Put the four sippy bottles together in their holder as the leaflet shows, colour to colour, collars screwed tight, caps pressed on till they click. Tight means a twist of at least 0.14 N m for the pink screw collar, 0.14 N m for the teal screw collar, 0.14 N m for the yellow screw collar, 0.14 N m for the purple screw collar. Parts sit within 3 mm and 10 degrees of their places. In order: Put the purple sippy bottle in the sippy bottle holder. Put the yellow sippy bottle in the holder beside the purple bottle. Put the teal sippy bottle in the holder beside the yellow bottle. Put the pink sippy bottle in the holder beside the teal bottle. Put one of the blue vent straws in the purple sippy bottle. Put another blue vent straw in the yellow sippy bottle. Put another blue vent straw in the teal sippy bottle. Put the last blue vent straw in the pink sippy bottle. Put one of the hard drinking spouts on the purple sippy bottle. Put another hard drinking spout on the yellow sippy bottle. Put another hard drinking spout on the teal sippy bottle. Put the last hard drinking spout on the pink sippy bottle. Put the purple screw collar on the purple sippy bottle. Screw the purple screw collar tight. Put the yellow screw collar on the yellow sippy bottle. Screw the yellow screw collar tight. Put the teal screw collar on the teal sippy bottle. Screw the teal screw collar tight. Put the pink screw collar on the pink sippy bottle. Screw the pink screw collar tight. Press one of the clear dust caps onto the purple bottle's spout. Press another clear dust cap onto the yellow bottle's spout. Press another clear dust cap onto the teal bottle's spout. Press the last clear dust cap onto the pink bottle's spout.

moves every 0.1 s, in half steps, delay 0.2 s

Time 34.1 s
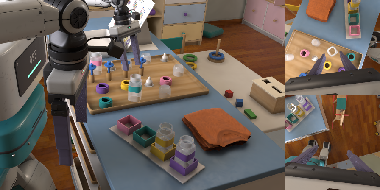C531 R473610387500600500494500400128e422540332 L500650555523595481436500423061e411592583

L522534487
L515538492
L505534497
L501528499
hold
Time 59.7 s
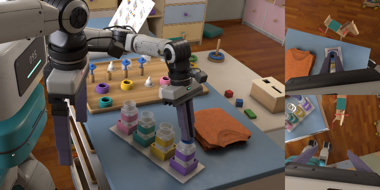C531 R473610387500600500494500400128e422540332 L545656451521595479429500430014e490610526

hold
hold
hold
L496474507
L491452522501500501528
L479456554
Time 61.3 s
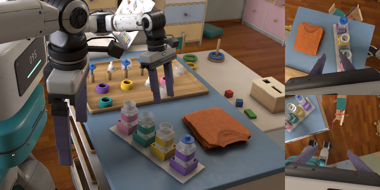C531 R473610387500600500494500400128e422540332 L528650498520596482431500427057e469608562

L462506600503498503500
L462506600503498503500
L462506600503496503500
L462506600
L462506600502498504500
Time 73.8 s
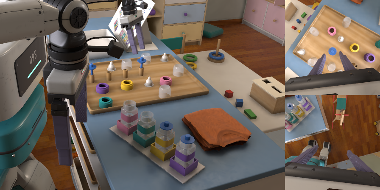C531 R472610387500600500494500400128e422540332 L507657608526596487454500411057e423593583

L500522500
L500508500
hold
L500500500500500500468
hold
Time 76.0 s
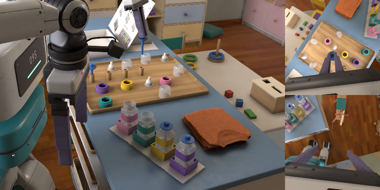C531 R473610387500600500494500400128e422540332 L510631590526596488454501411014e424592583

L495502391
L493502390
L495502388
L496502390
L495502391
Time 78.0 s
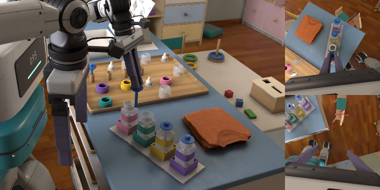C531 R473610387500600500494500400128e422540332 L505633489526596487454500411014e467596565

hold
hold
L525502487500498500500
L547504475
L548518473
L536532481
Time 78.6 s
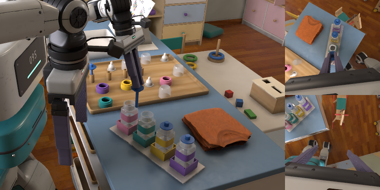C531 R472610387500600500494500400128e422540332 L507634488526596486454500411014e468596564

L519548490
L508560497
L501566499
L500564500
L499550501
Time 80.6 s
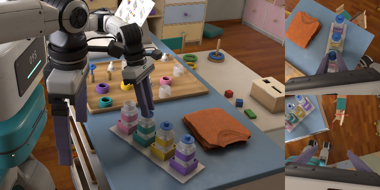C531 R473610387500600500494500400128e422540332 L515656484526596487454500411029e470606561

L472458547498504496500
L455480575497508495500
L447496587495508493500
L446504588495508493500
L446508588495510493500
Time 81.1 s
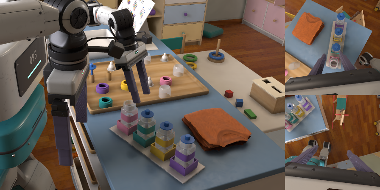C531 R473610387500600500494500400128e422540332 L508648496529594483450500413057e459602570

L446508588495510493500
L447506590495508493500
L447508590495508493500e340444494
L447508590495508493500e353458476
L447506590495508493500
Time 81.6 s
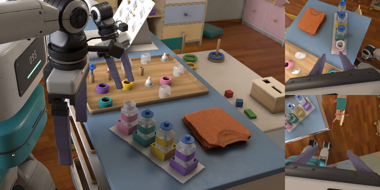C531 R473610387500600500494500400128e422540332 L493650520534591477443500418057e417590583

L446508591495508493500
L446508588495510493500
L446508588497510495500e418508460
L446508588496510496500e434518466
L446508588496510496500e453520472
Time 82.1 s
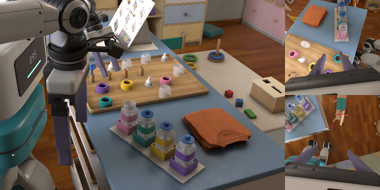C531 R473610387500600500494500400128e422540332 L477652546539587468436500423057e377583571

L446508588497510495500e465520477
L446508588495508493500e473524482
L446508588494508495500e487520491
L446508588496510496500e496522499
L448506585496510496500
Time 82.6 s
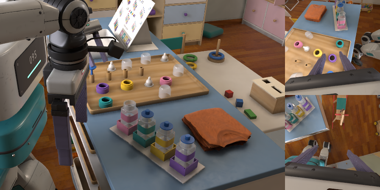C531 R473610387500600500494500400128e422540332 L464654568541582461431500428057e368588566

L455506575496508496500
L463508560497506497500
L479504535
hold
hold
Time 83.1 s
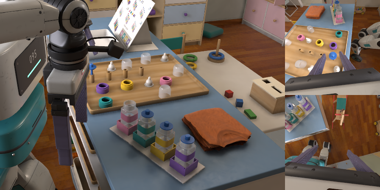C531 R473610387500600500494500400128e422540331 L452655588542578454426500433057e369593567

L500500500
L501502499500500500475
L513516485
L525532472
L520538478
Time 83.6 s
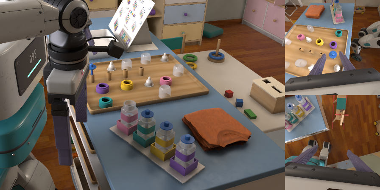C531 R473610387500600500494500400128e422539332 L452656588541579454426500433057e369593567

L507538493
L500524500
hold
hold
L500500500500500500468
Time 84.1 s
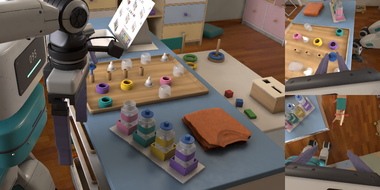C531 R473610387500600500494500400128e422539332 L455664584541579454426500433032e370595568

L500500500
hold
hold
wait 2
L500468500
Re500502500 L500434500e494486495
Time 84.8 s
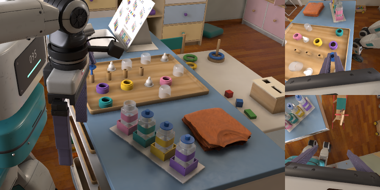C531 R473610387500600500494500400128e422539332 L455664584541579454426500433014e370595568

L500412497e493482493
L505406488500502500500
L523424459500508500500
L542450428499514499500
L551470412499516499500
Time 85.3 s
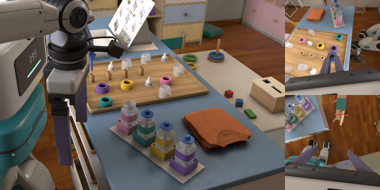C531 R473610387500600500494500400128e422540332 L455647583541579455426500433014e369591567

L553482408497516500500
L554486406497516500500
L554488406499516499500e535504523
L554488406499516499500e546506527
L554488406499516499500e554502529
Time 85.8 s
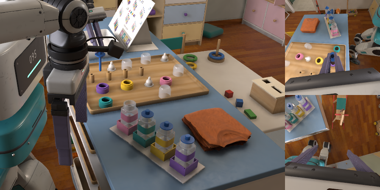C531 R473610387500600500494500400128e422540332 L469638561534579449417500444014e375587571

L554488406499516499500e561502530
L554488406499516499500e574506531
L553490408500516500500e584506529
L553488410499516499500e591508524
L546490421499514499500e585516519
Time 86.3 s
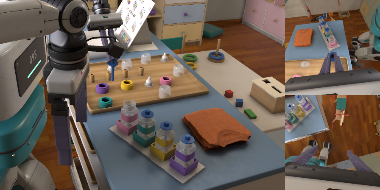C531 R473610387500600500494500400128e422540332 L483635535526579444409499458014e391588579

L539490435499510499500
L520496462
hold
hold
hold
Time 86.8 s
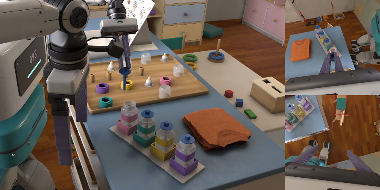C531 R473610387500600500494500400128e422540332 L494633516520579441405499468014e412591583

hold
hold
hold
L510500477
L517500451
L523502432
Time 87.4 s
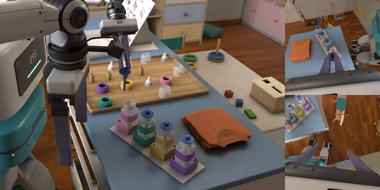C531 R473610387500600500494500400128e422540332 L494633516520579441405500468014e411591583

L523506429
L517522448
L510536471
L504552490
L500564497
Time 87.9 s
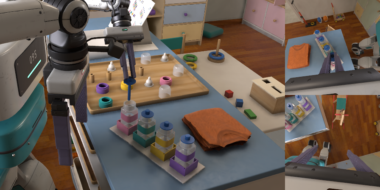C531 R473610387500600500494500400128e422540332 L499636500520579442405500468014e426594583

L500564500
L500556500501500499500
L500544503
L499530501
L500516500
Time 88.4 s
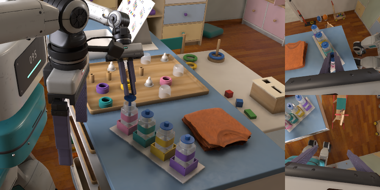C531 R473610387500600500494500400128e422540332 L500652499520579441405500468014e426595583

L500504500
hold
hold
L500502500500500500516
hold
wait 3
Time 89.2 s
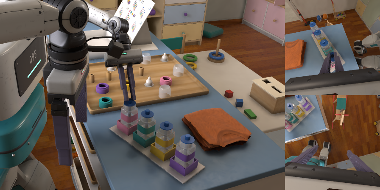C531 R473610387500600500494500400128e422540332 L499655499520579441405500468014e426595583

hold
L500498500
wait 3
L498476509501498501500
L494454522503492503528
L487464550507482504500
L480492576512472505500
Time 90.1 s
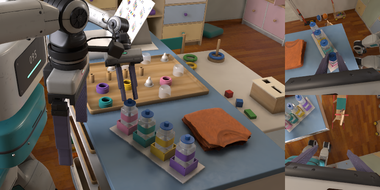C531 R473610387500600500494500400128e422540332 L499653500520579442406500467030e425594583

L476508588513468506500
L476516588513466506500e429482493
L476518588512466508500e434484490
L474518589512468511500e443484489
L470520588512468511500
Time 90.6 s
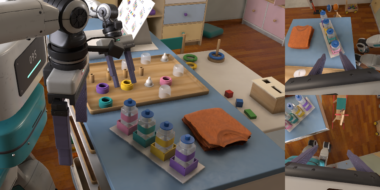C531 R473610387500600500494500400128e422540332 L494650519529585456417500445058e408588583

L467520586512466511500
L462520582511466512500
L459520579509468514500
L457520579509468514500
L452518578508466512500e459482480
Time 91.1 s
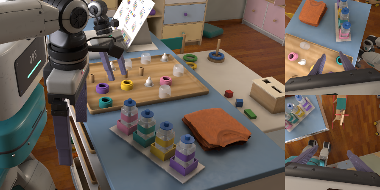C531 R473610387500600500494500400128e422540332 L486655543532591475438500421058e392583579

L448518574508466512500e462486480
L446518570506468514500
L443518567505468515500
L439518566505466515500
L434518562505466515500
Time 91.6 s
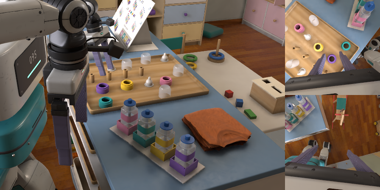C531 R473610387500600500494500400128e422540332 L472660563526596490465500406058e382578573

L431518559502466515500e476484482
L430518558502468515500e478488483
L428518557502468515500
L427518555500466516500
L428516554498468514500
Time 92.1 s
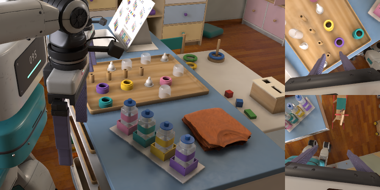C531 R473610387500600500494500400128e422540332 L454665580513599499497500400058e376573568

L436514548499472513500
L450512538501478511500
L471506520499486507500e501502501
hold
L499500501
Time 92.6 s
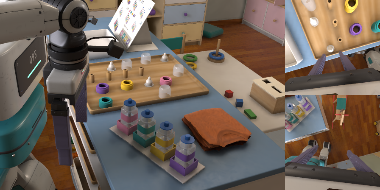C531 R473610387500600500494500400128e422540332 L436669593501600500524500403058e374569566

hold
L504502501500500500488
L522514506
L536528508
L527548505
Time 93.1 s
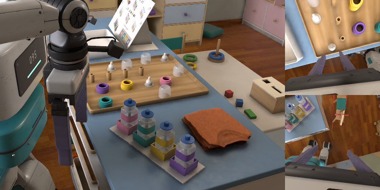C531 R473610387500600500494500400128e422540332 L436670594500600500526500404058e374570566

L511558502
L501552501
L500538500e510512509
L500520500e502510504
L500506500
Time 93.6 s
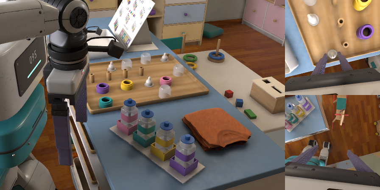C531 R473610387500600500494500400128e422540332 L441683596500600499526499404046e382574572

hold
L500500500500500500460
L500500500500500500460
L500500500500500500460
hold
L500500500500500500490
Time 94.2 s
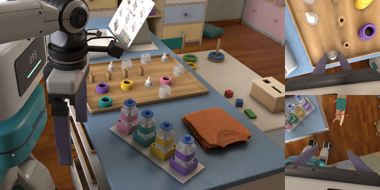C531 R473610387500600500494500400128e422540332 L441685595500600500526500404034e382575573

L500500500500500500490
L500500500500500500490
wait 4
L501466499
L505434494
L518422473
L535430451500502503500e495486493
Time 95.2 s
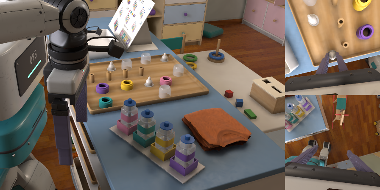C531 R473610387500600500494500400128e422540332 L441680595500600500526500404030e381574572

L552454429
L564476415499502501500
L568486411
L568488411
L567486410e560530532
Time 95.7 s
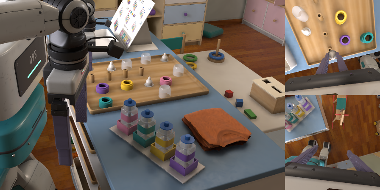C531 R473610387500600500494500400128e422540332 L454666579499600501525501403030e383571572

L566482411e568538531
L567480412499502499500e581542529
L566480411e588552527
L567480412
L567478412
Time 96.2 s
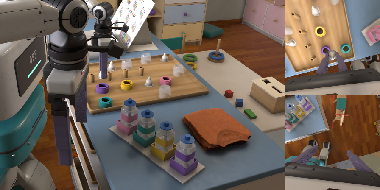C531 R473610387500600500494500400128e422540332 L472661554499600500524501403030e401579580

L564476413
L564476413500500497500
L564476413
L566474411
L564476410501500499500e620538446
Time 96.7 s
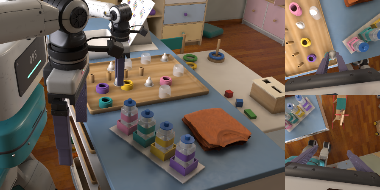C531 R473610387500600500494500400128e422540332 L490655531500600500524500403030e432597582

L563478408500500497500e608508441
L560482406e597482439
L557484403e587464438
L554486403500500497500e579460431
L552490402e571468429
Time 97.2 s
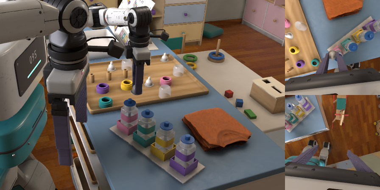C531 R473610387500600500494500400128e422540332 L506649506500600501524500403030e464604567

Re500500500 L551494401e565466421
L548496401e560474417
L546498397499498499500
L542506395
L540506394497500500500
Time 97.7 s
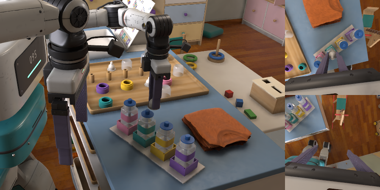C531 R473610387500600500494500400128e422540332 L521647476501600501525501403030e486594540

L538508397
L530510409
L524510425
L514506457497500500500
hold
